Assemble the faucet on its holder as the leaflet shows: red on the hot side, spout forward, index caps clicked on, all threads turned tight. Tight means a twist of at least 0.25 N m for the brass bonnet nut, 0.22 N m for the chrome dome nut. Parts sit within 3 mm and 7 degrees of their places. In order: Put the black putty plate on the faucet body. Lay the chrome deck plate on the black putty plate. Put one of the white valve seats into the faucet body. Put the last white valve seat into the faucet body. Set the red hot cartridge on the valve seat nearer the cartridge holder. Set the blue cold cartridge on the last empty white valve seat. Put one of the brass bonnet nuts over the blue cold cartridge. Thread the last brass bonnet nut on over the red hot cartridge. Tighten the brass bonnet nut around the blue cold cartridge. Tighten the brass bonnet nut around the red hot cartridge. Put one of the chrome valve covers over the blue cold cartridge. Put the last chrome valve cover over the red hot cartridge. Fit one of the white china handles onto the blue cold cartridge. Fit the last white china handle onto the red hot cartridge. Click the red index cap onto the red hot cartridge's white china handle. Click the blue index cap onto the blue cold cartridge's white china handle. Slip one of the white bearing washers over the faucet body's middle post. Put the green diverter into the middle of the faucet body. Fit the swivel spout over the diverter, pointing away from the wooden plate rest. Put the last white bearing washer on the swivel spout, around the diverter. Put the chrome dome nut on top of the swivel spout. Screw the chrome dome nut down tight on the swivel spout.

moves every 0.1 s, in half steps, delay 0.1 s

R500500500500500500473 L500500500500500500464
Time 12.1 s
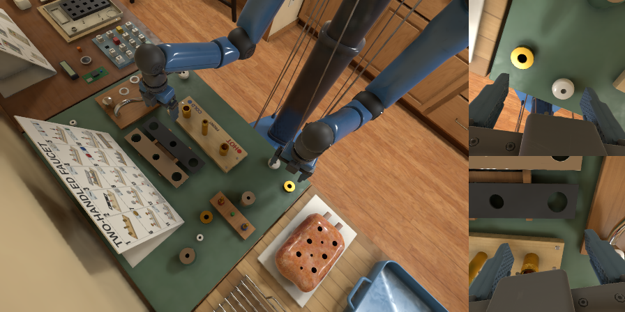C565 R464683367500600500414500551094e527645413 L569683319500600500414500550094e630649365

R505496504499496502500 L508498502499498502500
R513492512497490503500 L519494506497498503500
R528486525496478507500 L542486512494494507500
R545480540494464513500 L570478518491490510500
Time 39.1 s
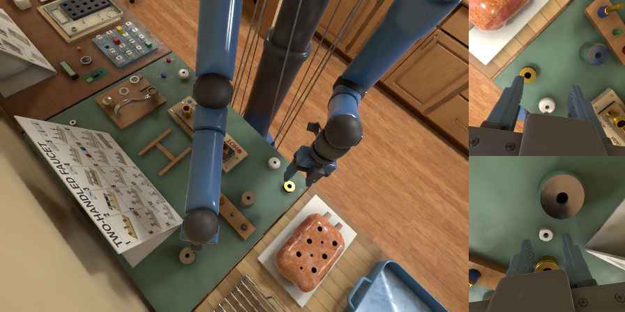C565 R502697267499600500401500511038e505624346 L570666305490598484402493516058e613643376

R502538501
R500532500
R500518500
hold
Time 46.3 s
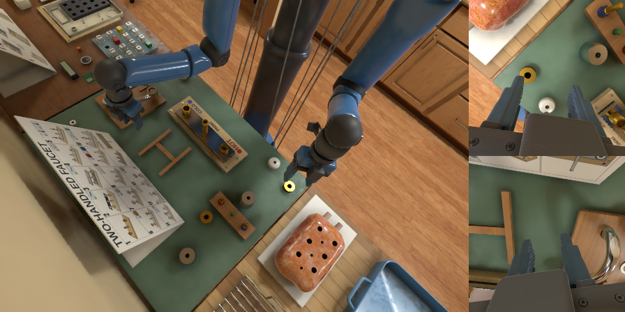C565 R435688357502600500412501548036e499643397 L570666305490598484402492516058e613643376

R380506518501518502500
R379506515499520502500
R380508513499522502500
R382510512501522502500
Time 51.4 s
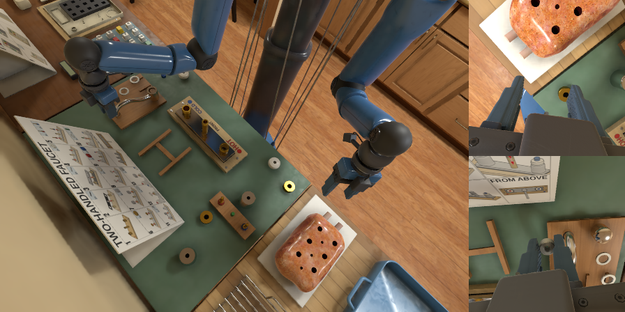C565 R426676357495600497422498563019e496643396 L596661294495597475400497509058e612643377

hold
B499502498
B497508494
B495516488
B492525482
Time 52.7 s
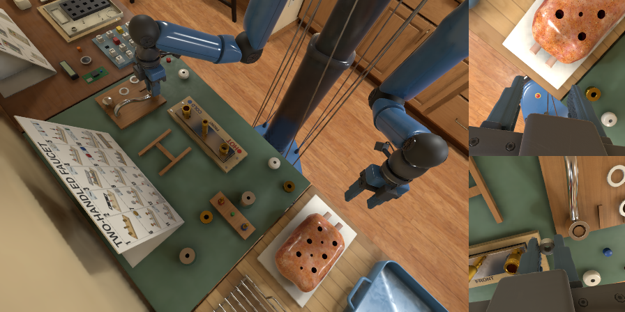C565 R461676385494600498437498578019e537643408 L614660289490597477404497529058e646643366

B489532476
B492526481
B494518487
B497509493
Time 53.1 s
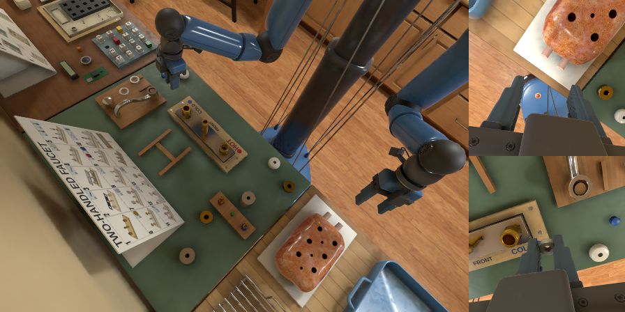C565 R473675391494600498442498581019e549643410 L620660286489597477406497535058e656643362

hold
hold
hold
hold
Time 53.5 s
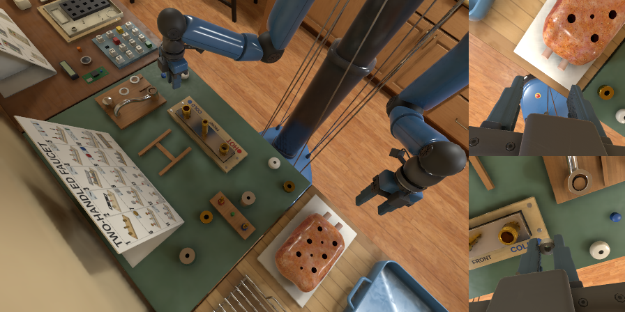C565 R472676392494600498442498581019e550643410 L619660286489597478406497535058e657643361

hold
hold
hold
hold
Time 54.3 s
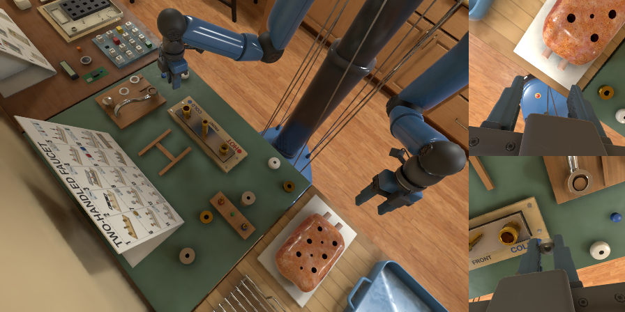C565 R473676391495600498442498581019e550643410 L619660286489597477406497535058e657643361

R533516457502502494500
R543522444502504492500
R538520448502502494500
R525514463501502496500
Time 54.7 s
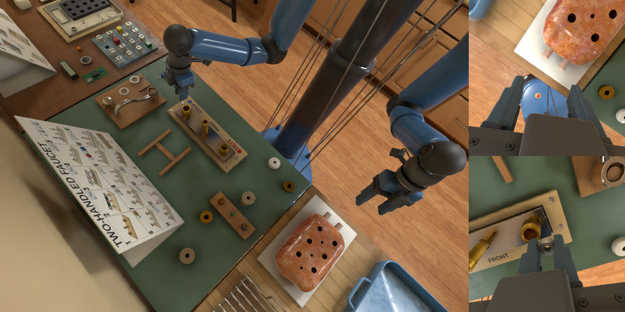C565 R481681380498600500443499582019e553643409 L619660286489597478406497535058e657643361

R514510481
R506510493
hold
R500502500
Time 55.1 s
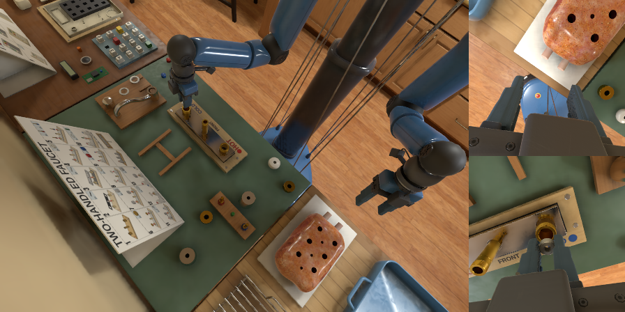C565 R483683378500600501444499583019e554643409 L619660286489597478406497535058e657643361

hold
R500500500
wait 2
R502510501
R502522501501500498500
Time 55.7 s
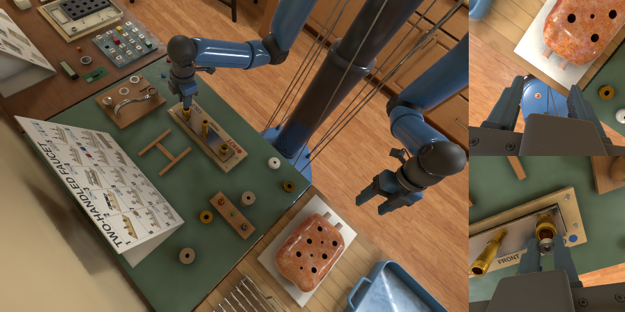C565 R483683377499600500444499583019e554643409 L619660286489597478406497535058e657643361

R502526501
R500526500
R501522498
R500516500
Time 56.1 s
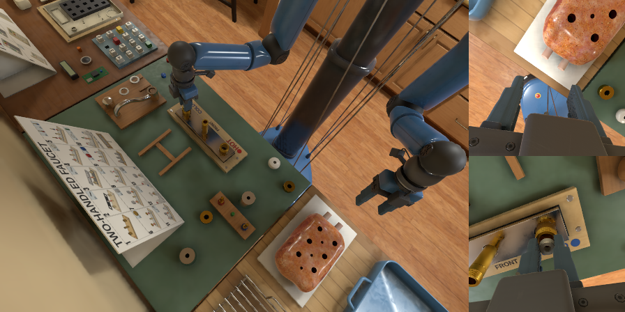C565 R483689377500600501444500583019e555643410 L619660286489597478406497535058e657643361

hold
hold
hold
R502500501500500500517
hold
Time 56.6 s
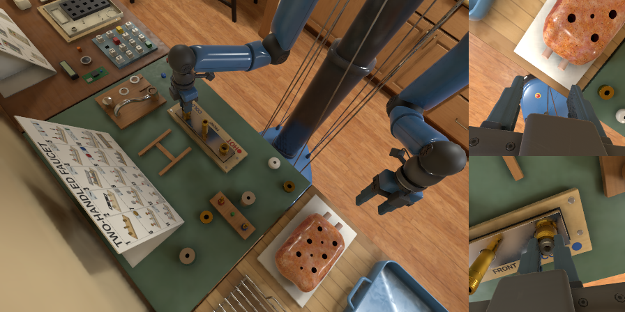C565 R483690378500600501444500583019e555643410 L619660286489597478406497535058e657643361

hold
hold
hold
hold
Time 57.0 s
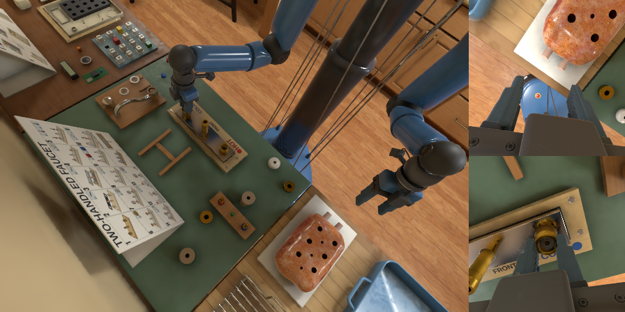C565 R483690378500600501444500583036e555643410 L619660286489597478406497535058e657643361

hold
hold
R501486498
R500474492500500500496
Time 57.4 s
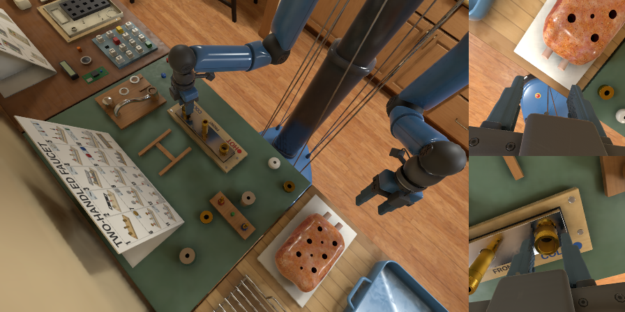C565 R483690378500600501444500583036e555643410 L619660286489597478406497535058e657643361

R506470473
R513476448499498502500
R522484417499494502500
R531490392500492500500
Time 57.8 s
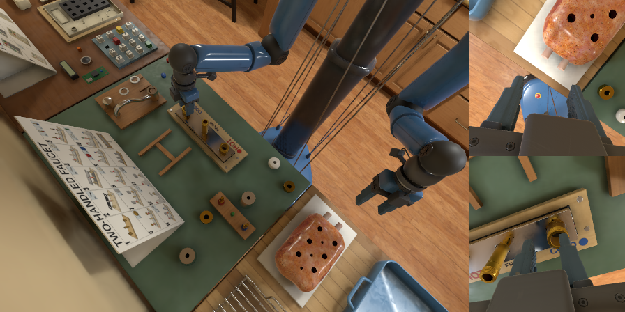C565 R485684369499600501443499582032e553643407 L619660286489597477406497535058e657643361

R541490381498490499500
R549490381498488499500
R555490382498484499500
R556490383499482498500
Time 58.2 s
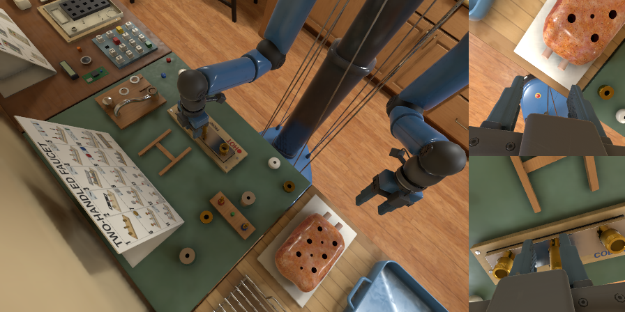C565 R494682343499600501436499577032e549641398 L619660286489597478406497535058e657643361

R555492382499482498500
R555492382498484499500
R555490382500484500500
R554490384501482498500
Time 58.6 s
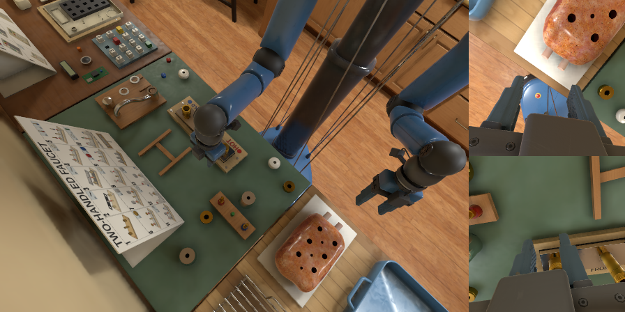C565 R507680318499600501427499568032e546637383 L619660286489597477406497535058e657643361

R548496399499484498500
R538502417498488499500
R524510446498492499500
R512516474
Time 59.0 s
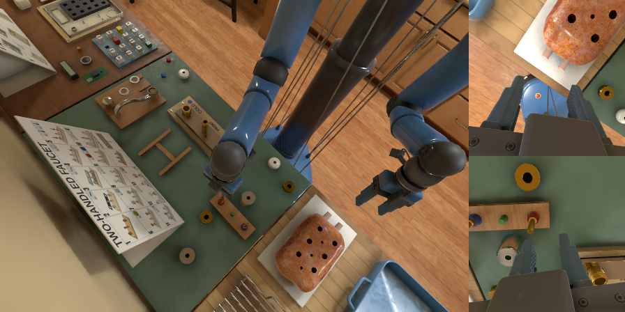C565 R516680297500600501420499560032e546631370 L619661286489597478406497535058e657643361

R504514493498498499500
hold
hold
hold
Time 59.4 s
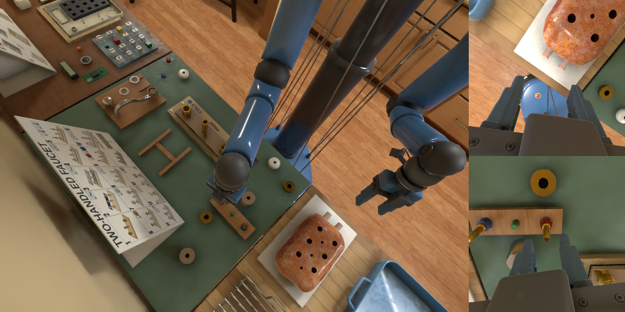C565 R517683295500600500419500559032e546631370 L619660286489597477406497535058e657643361

R502512501
R502526499
R501540498
R500546500
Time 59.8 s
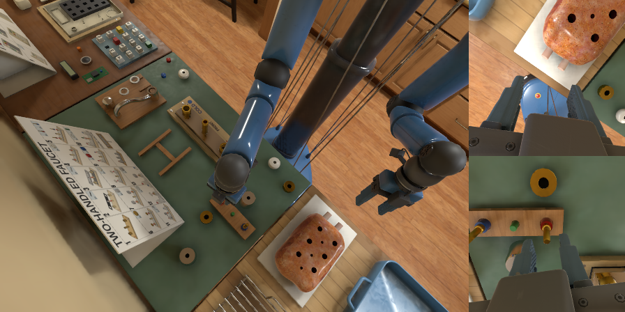C565 R518687295500600500419500559032e546631370 L619660286489597478406497535058e657643361

R499540502
R499526502
R500512500
hold
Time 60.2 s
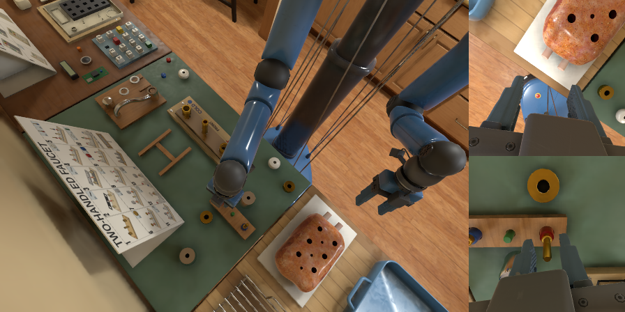C565 R517694295500600500419500559032e546631370 L619660286489597478406497535058e657643361

hold
R502498501500500500468
hold
R499500502
hold
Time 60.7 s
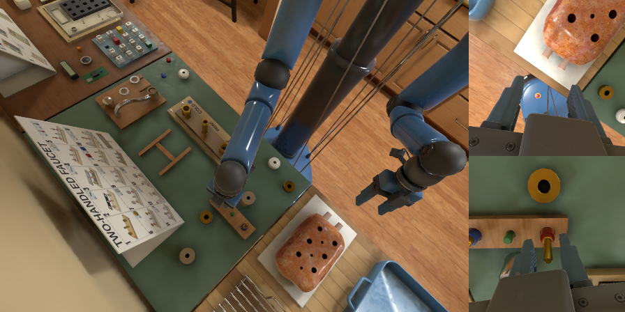C565 R518694295500600500419500559024e546631370 L619660286489597478406497535058e657643361

hold
hold
hold
hold
R500486500
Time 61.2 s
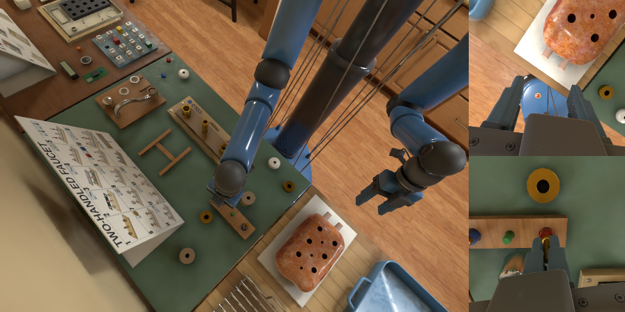C565 R517694295500600500419500559009e546631370 L619660286489597478406497535058e657643361

R500472500
R502466509
R502464523498500499500
R500468550498500501500
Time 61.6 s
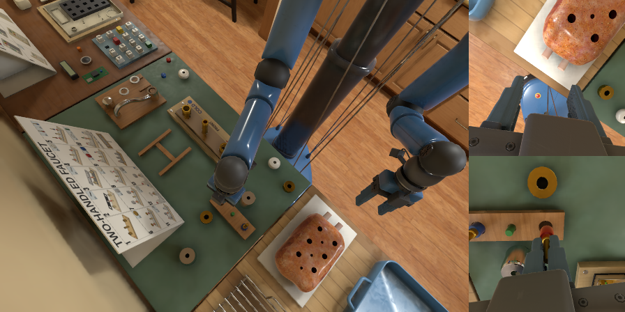C565 R518687297500600499419500559009e547632372 L619661286489597478406497535058e657643361

R501474575498500501500
R502472594498500501500
R503468607497500503500
R503468611497500503500
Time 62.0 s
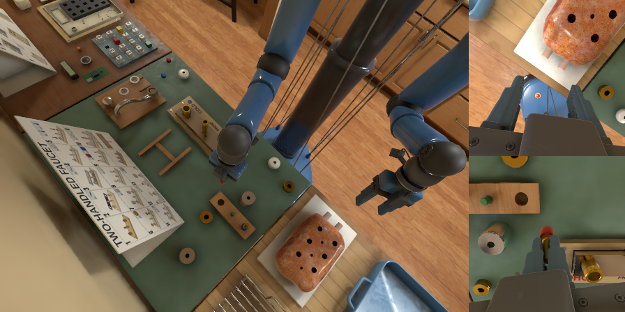C565 R518681317498600496419501559009e552640390 L619660286489597478406497535058e657643361

R502472609497500503500
R502474594
R503478576
R502492551505500497500
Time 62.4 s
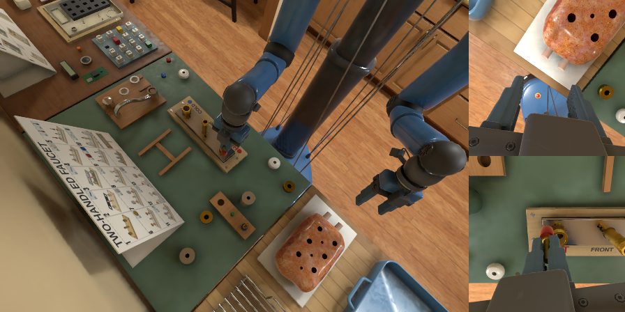C565 R519675337497600494419501559009e558643406 L619660286489597478406497535058e657643361

R500504529
R499506512
hold
hold
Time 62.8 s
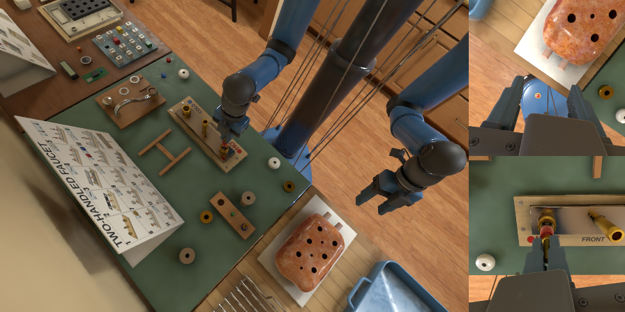C565 R519676341498600496419501559009e559643408 L619660286489597478406497535058e657643361

hold
R501510498505500497500
R501524498507500496500
R501534498505500497500
R499538498
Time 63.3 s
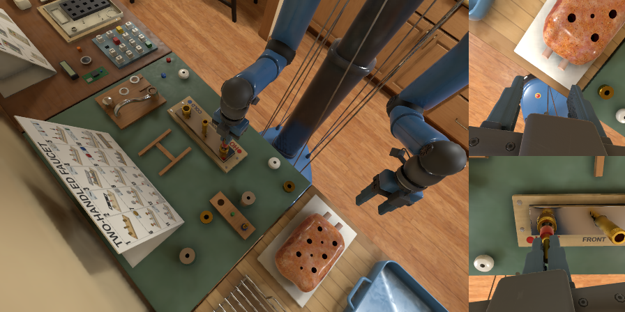C565 R519679341500600500419500559009e559643407 L619660286489597477406497535058e657643361

R500534500
R499522502
R501510502
hold
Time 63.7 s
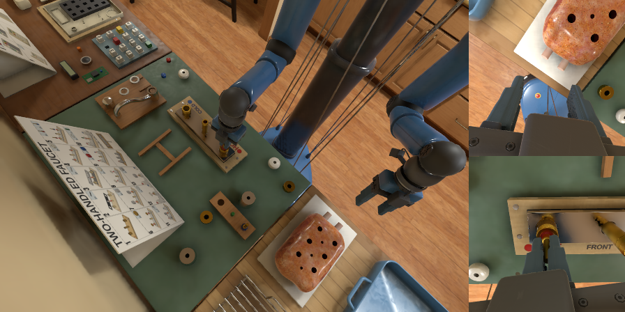C565 R519686341500600500419500559009e559643408 L619660286489597478406497535058e657643361

R500500500
hold
hold
hold
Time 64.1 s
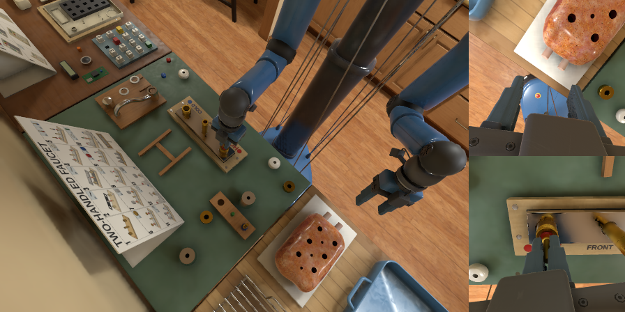C565 R519686341500600500419500559009e559643408 L619660286489597478406497535058e657643361

R500500500500500500523
hold
hold
hold
hold
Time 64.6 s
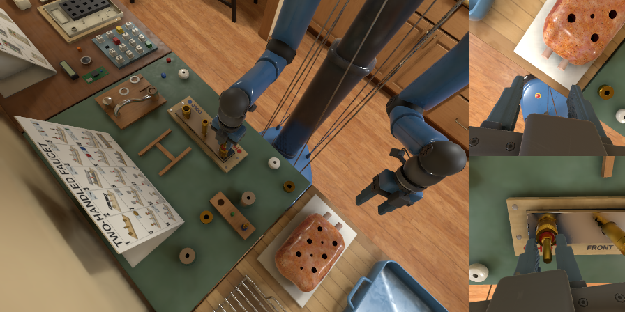C565 R519686341500600500419500559032e559643408 L619660286489597478406497535058e657643361

hold
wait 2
R500486500
R501474502500504500500
R511474512502512501500
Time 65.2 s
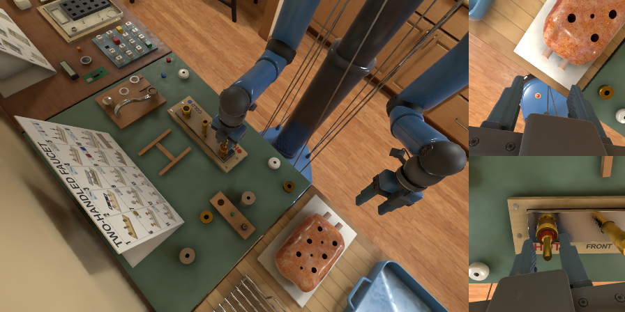C565 R519683341500600500420500560032e559643408 L619660286489597478406497535058e657643361

R523480521502520501500
R535490523501526502500
R542498514499528502500
R541500487500520500500
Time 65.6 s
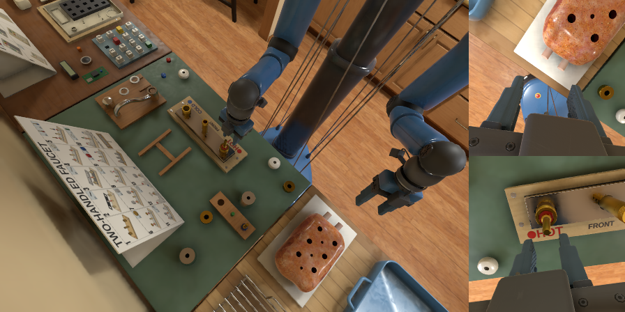C565 R526680345499600501432499573032e562643413 L619660286489597478406497535058e657643361

R534498456500510500500
R525498420501500498500
R518498393501492498500
R516496380499486498500
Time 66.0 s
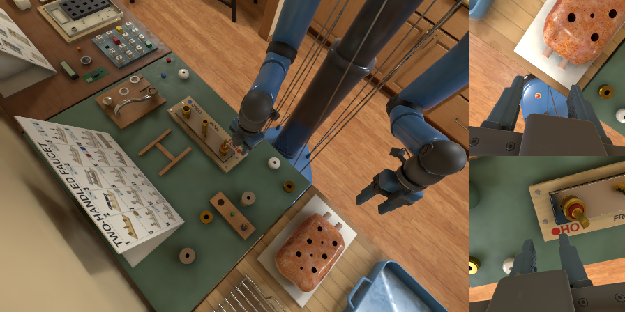C565 R532680329499600501433498574032e558643401 L619660286489597477406497535058e657643361

R513496377499486498500
R510496378498486499500
R510496378498486499500
R511496376498486499500
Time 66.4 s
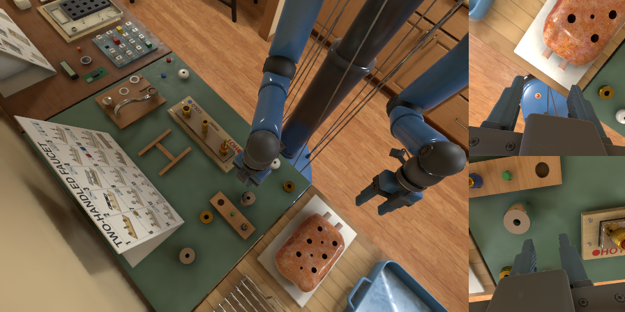C565 R534680302500600501426499567032e554636378 L619660286489597477406497535058e657643361

R508494379498488499500
R506498393498488499500
R505506412498490499500
R503514445498494499500
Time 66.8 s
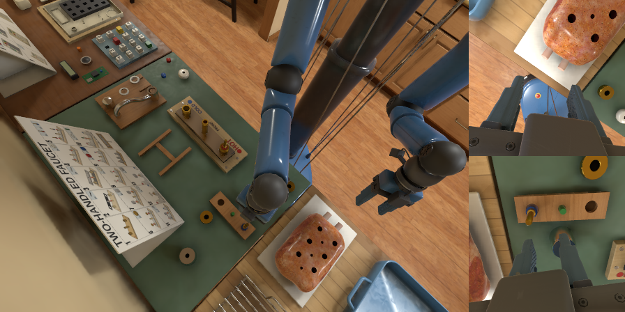C565 R536680279500600501420499560032e552623357 L619661286489597478406497535058e657643361

R501518473496496499500
R500512492
hold
R498500501
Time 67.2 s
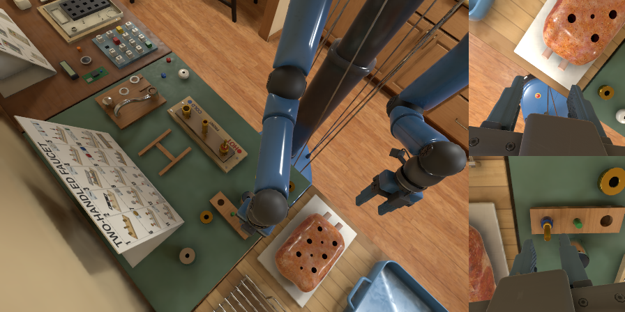C565 R537682275500600500419500559032e551620354 L619660286489597477406497535058e657643361

hold
hold
hold
R502512501
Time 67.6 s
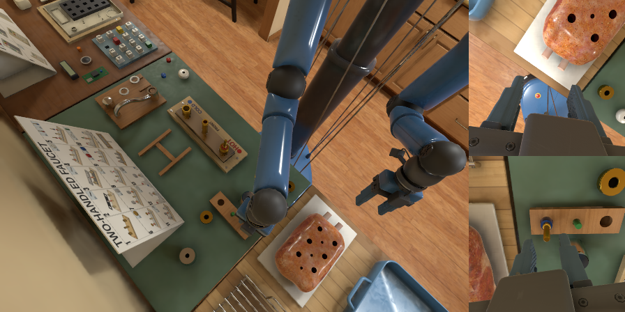C565 R536683275500600500419500559032e551621354 L619661286489597478406497535058e657643361

R504526501
R502540501
R500548500
R500540500
